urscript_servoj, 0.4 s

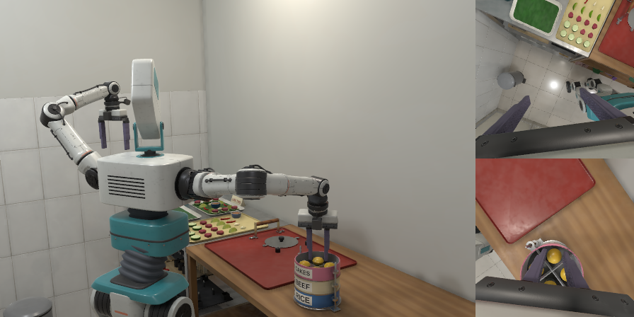R joints 69 125 -81 110 -76 70 -31, 220 -590 960, 15 5 -99, 26 -97 0, 42. L joints 13 139 11 95 142 -105 12, 299 395 1285, 0 0 -100, 0 -100 0, 128. Torso joints 391. Base. Camera -1226 -1109 1568, 86 49 -17, 49 -87 -3
servoj([1.2002, 2.1777, -1.4157, 1.9182, -1.3350, 1.2212, -0.5419]) # right
rq_move(172) # right
servoj([0.2228, 2.4187, 0.1888, 1.6660, 2.4800, -1.8399, 0.2130]) # left
rq_move(0) # left
set_torso([0.391])
set_base([0.000, 0.000, 0.0000])

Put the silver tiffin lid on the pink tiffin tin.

servoj([1.2064, 2.1835, -1.2502, 1.9221, -1.2895, 1.3787, -0.5013]) # right
servoj([0.2212, 2.4180, 0.1882, 1.6675, 2.4792, -1.8376, 0.2135]) # left
set_base([0.000, 0.000, 0.0005])
